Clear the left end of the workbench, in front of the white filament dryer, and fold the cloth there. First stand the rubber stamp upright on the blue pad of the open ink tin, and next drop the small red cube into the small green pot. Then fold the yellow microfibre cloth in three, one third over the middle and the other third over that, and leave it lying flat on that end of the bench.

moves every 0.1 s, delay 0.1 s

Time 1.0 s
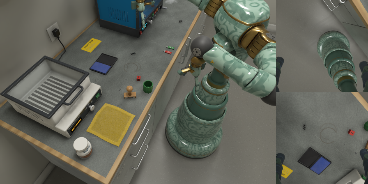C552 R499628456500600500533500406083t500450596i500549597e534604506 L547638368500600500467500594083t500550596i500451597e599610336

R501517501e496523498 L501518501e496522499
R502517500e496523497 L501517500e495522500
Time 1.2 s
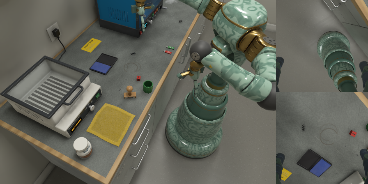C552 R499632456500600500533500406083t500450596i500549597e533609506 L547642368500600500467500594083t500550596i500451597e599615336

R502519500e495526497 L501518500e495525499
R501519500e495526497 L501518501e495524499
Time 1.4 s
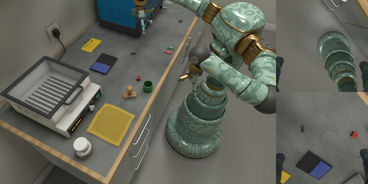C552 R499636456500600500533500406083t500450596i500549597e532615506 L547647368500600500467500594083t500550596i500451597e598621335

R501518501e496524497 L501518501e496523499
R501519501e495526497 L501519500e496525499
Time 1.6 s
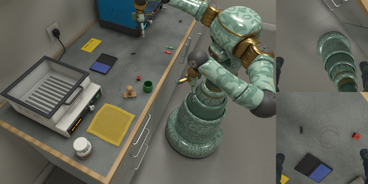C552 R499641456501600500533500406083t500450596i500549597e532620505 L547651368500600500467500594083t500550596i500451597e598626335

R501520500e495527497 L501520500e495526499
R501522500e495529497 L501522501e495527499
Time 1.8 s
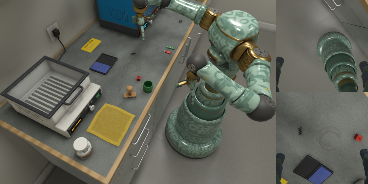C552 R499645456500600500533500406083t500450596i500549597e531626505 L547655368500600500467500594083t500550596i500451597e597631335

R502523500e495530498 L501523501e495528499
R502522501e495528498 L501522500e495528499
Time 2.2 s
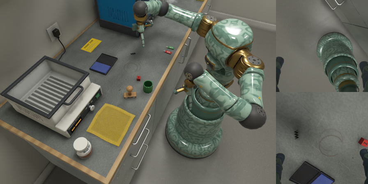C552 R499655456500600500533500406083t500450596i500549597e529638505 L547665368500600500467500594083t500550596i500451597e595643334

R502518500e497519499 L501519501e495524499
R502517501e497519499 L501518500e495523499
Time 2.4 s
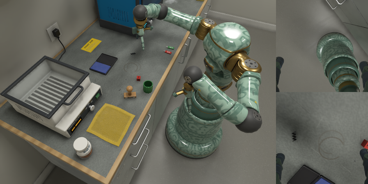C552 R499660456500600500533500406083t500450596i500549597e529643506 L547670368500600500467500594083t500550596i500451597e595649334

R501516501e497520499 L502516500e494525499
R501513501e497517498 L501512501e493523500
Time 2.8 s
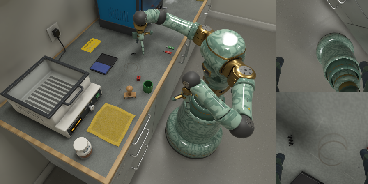C552 R499665456500600500533500406083t500450596i500549597e528650506 L547675368500600500467500594083t500550596i500451597e593658333

hold
hold
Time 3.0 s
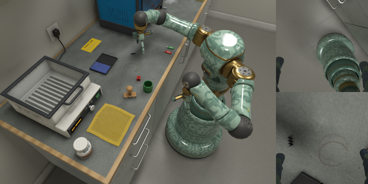C552 R499665457500600500533500406083t500450596i500549597e528650506 L547675368500600500467500594083t500550596i500451597e593658333

hold
hold
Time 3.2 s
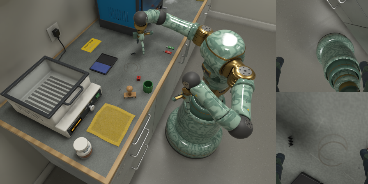C552 R499665457500600500533500406083t500450596i500549597e528650506 L547676368500600500467500594083t500550596i500451597e593658333

R500499489498497504500t500504500i500494500e499497496
R499499478495494507500t500512500i500488500e498492492
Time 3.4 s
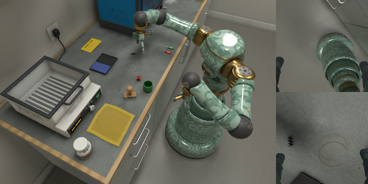C552 R499665455498600498535499406083t500451597i500548597e528649505 L547676368500600500467500594083t500550596i500451597e593658333

R498498470493492509500t500512500i500489500e498489490
R498497466492491511500t500510499i500490499e496491486
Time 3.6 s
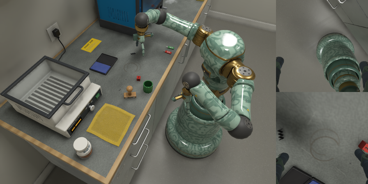C552 R498665448492599493540497409067t500460597i500539597e527647503 L547676368500600500467500594083t500550596i500451597e593658333

R497497464492491512500t500507500i500489500e494496483
R497498463492491512500t500505500i500496500e493500482
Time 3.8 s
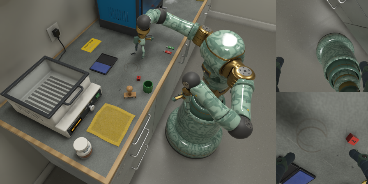C552 R497664440484598486547496412058t500465596i500534597e526645500 L547676368500600500467500594083t500550596i500451597e593658333

R497498464492490512500t500505500i500495500e494500483
R497498464492490512500i500499500e494501482
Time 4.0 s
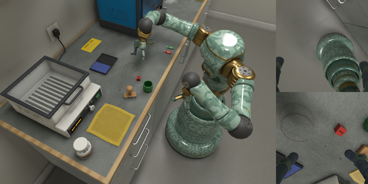C552 R496664432476595479554495416052t500468597i500531597e525645497 L547676368500600500467500594083t500550596i500451597e593658333

R497498464492491512500t500503500i500485498e493507481
R497497464492491512500t500499500i500498500
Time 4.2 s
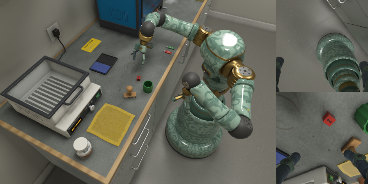C552 R495664423469591472560495420047t500470596i500528597e524646493 L547676368500600500467500594083t500550596i500451597e593658333

R497498464492490512500t500502500i500494500
R497498465492490512500t500501500i500505500
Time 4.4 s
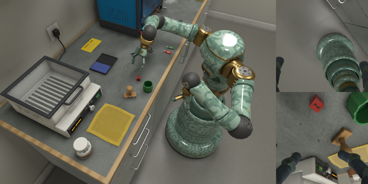C552 R494663415464586464566496425044t500470596i500525597e522647489 L547676368500600500467500594083t500550596i500451597e593658333

R497501467492491511500
R498505469493492509500i500504500
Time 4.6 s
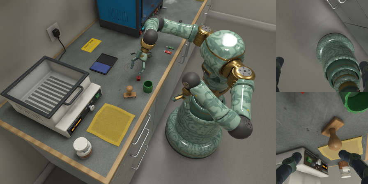C552 R493663407460580456571498430044t500471596i500526597e522649485 L547676368500600500467500594083t500550596i500451597e593658333

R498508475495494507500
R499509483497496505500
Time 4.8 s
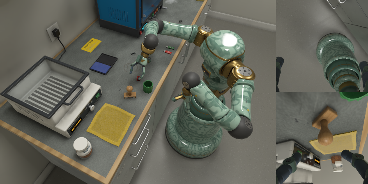C552 R492665401458576451575499434046t500471597i500528597e521651482 L547676368500600500467500594083t500550596i500451597e593658333

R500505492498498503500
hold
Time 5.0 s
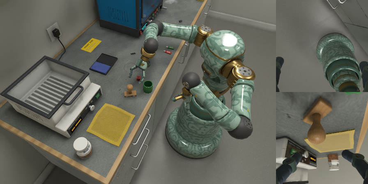C552 R492666399457574449576500435046t500471597i500528597e521652481 L547676368500600500467500594083t500550596i500451597e593658333

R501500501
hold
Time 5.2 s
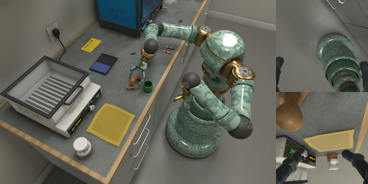C552 R492666399456574449576500435046t500471597i500528597e521652481 L547676368500600500467500594083t500550596i500451597e593658333

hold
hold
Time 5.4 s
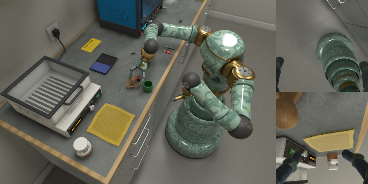C552 R492667399456574449576500435046t500471597i500528597e521652481 L547676368500600500467500594083t500550596i500451597e593658333

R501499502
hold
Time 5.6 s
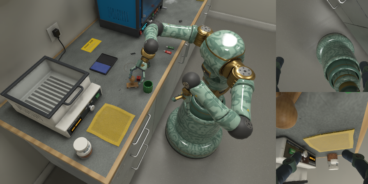C552 R492667399456574449576500435046t500471597i500528597e521652481 L547676368500600500467500594083t500550596i500451597e593658333

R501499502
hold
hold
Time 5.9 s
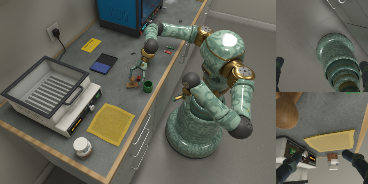C552 R492666399456574449576500435046t500471597i500528597e521652481 L547676368500600500467500594083t500550596i500451597e593658333

hold
R503497511500503500500
R506495522500506500500
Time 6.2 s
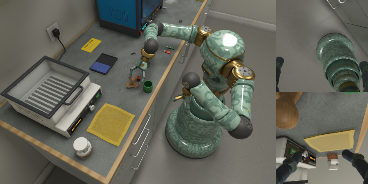C552 R493666401456574450575500434046t500471597i500528597e521652482 L547676368500600500467500594083t500550596i500451597e593658333

R507494531500509500500
R508496534500510500500
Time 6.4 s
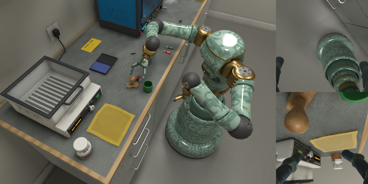C552 R494665407453574453570500429046t500471597i500528597e522651487 L547676368500600500467500594083t500550596i500451597e593658333

R506503527500508500500
R504509517500506500500e503502514
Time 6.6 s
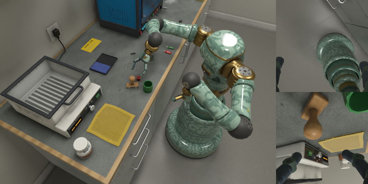C552 R495665413450574456566500425046t500471597i500528597e523652492 L547676368500600500467500594083t500550596i500451597e593658333

R502507508
hold
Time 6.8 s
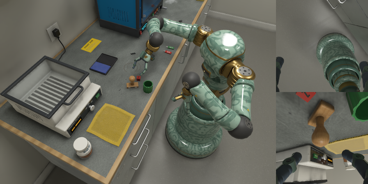C552 R495667415448574458564500423046t500471597i500528597e523651494 L547676368500600500467500594083t500550596i500451597e593658333

hold
hold
R501499501
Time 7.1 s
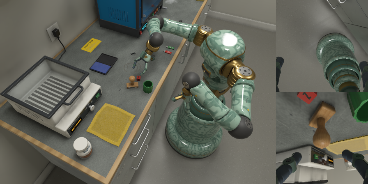C552 R495667415449575458564500423046t500471597i500528597e523651494 L547676368500600500467500594083t500550596i500451597e593658333

R500500500i500499500
R497506497t500507499i500490499
R493513494t500503500i500498500
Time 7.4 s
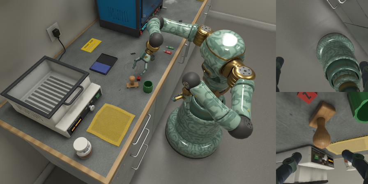C552 R495669415448574458564500423043t500472596i500526597e523652494 L547676368500600500467500594083t500550596i500451597e593658333

R490516492t500509499i500488498
R490516492t500505500i500495500
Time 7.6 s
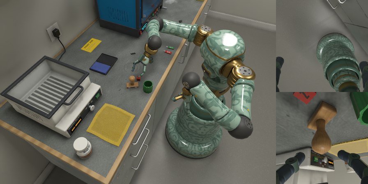C552 R492672413449575458564500423036t500476596i500522596e522654492 L547676368500600500467500594083t500550596i500451597e593658333

R491514493t500505500
R493511494t500504501i500497501
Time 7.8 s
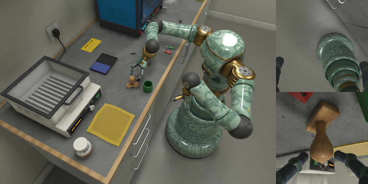C552 R490676411449575458564500423027t500480596i500518596e522656490 L547676368500600500467500594083t500550596i500451597e593658333

R496506497t500504501i500496501
Rt500504499i500493499
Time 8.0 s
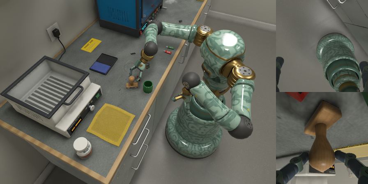C552 R489677410449575458564500423028t500480597i500519597e521657490 L547676368500600500467500594083t500550596i500451597e593658333

Rt500511496i500482493
Rt500511496i500482493
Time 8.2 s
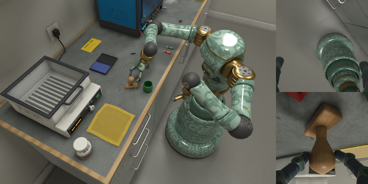C552 R489677410449575458564500423025t500481596i500517597e521657490 L547676368500600500467500594083t500550596i500451597e593658333

Rt500509497i500486495
Ri500487496
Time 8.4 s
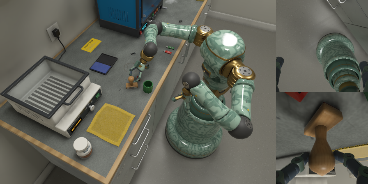C552 R489677410449575458564500423024t500481596i500517596e521657490 L547676368500600500467500594083t500550596i500451597e593658333

hold
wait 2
R500488501
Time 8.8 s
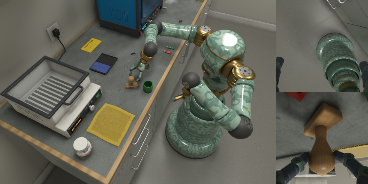C552 R489677410449575458564500423024t500481596i500517596e521657490 L547676368500600500467500594083t500550596i500451597e593658333

R497479504500501500500
R485481512500505500500
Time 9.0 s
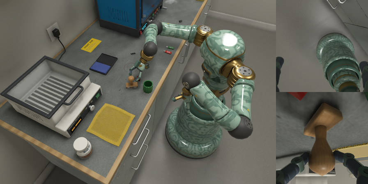C552 R488674410448574458563500423024t500481596i500517596e521655489 L547676368500600500467500594083t500550596i500451597e593658333

R472487521500508500500
R464492527499510500500
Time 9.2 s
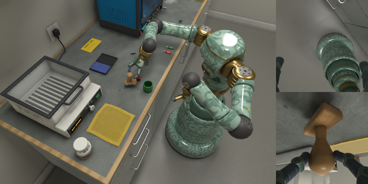C552 R484671413447575460560500420024t500481596i500517596e522654490 L547676368500600500467500594083t500550596i500451597e593658333

R461495530499511501500
R460496530500511501500
